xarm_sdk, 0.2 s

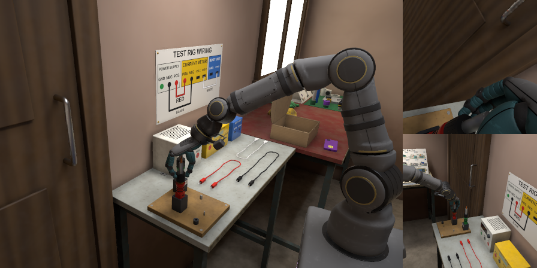R 529 35 136, -1 0 -100, 91 42 -1, 21, tips 12 23 104, 21 56 105, 6 56 105. Base. Camera 206 676 559, 36 -85 -38, -91 -40 5
arm.set_servo_cartesian([529.0, 35.2, 136.4, -179.3, -0.1, 115.0])
arm.set_gripper_position(216)
arm.move_thumb(12.1, 23.2, 104.3)
arm.move_index(20.6, 56.1, 105.0)
arm.move_middle(5.5, 56.5, 104.9)
base.move(0.0, 0.0, 0.0)

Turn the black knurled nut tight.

arm.set_servo_cartesian([529.0, 35.8, 137.2, -179.9, 0.1, 92.6])
arm.set_gripper_position(58)
arm.move_thumb(14.4, 31.4, 102.0)
arm.move_index(19.9, 52.2, 104.1)
arm.move_middle(5.3, 53.2, 103.6)
base.move(0.1, 0.1, 0.0)
